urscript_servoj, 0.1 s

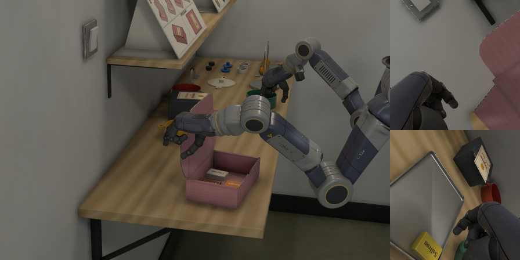R joints 33 33 -15 96 9 -88 -35, 536 -380 80, 3 -38 -92, 97 23 -7, 32, tips 15 14 125, 15 80 125, 6 44 74, -10 40 66, -22 39 60. L joints 17 34 17 98 25 -73 -30, 597 372 175, 50 0 -87, -87 0 -50, 23, tips 15 -20 124, 15 -73 126, 7 -43 74, -10 -40 66, -21 -39 59. Torso joints 510. Base. Camera 37 1744 799, 33 -87 -36, -93 -36 2
servoj([0.5678, 0.5696, -0.2693, 1.6796, 0.1573, -1.5417, -0.6106]) # right
rq_move(169) # right
set_thumb([0.015, 0.014, 0.125]) # right
set_index([0.015, 0.080, 0.125]) # right
set_middle([0.006, 0.044, 0.074]) # right
set_ring([-0.010, 0.040, 0.066]) # right
set_little([-0.022, 0.039, 0.060]) # right
servoj([0.2951, 0.5914, 0.2909, 1.7100, 0.4372, -1.2670, -0.5235]) # left
rq_move(193) # left
set_thumb([0.015, -0.020, 0.124]) # left
set_index([0.015, -0.073, 0.126]) # left
set_middle([0.007, -0.043, 0.074]) # left
set_ring([-0.010, -0.040, 0.066]) # left
set_little([-0.021, -0.039, 0.059]) # left
set_torso([0.510])
set_base([0.000, 0.000, 0.0000])

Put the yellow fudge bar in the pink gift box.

servoj([0.5798, 0.5141, -0.2686, 1.6345, 0.1399, -1.4481, -0.6250]) # right
rq_move(168) # right
set_thumb([0.015, 0.014, 0.124]) # right
set_middle([0.006, 0.043, 0.074]) # right
set_little([-0.021, 0.039, 0.060]) # right
set_ring([-0.010, -0.040, 0.067]) # left
set_base([0.000, 0.000, -0.0002])
